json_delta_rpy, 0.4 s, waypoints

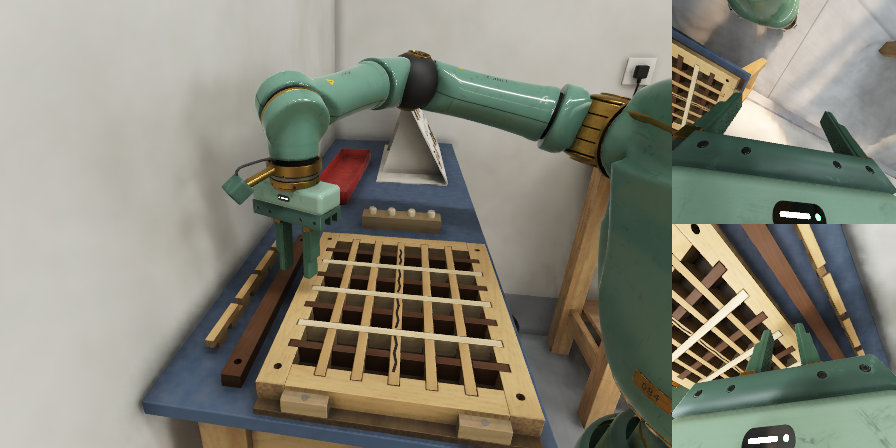R 609 -179 69, 0 0 -100, 73 -68 0, 31. L 356 206 221, 0 0 -100, 0 100 0, 110. Base. Camera 644 323 361, -16 -89 -42, -98 17 0

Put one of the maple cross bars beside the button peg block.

{"right": {"position": {"x": -34.6, "y": 39.3, "z": -4.6}, "rotation": {"roll": 0.3, "pitch": -0.2, "yaw": -25.2}, "grip": 0.26}, "left": {"position": {"x": 0.0, "y": -0.1, "z": 0.1}, "rotation": {"roll": 0.0, "pitch": -0.1, "yaw": 0.0}}, "base": {"forward": 0.2, "left": 0.1, "turn_left": 0.0}}
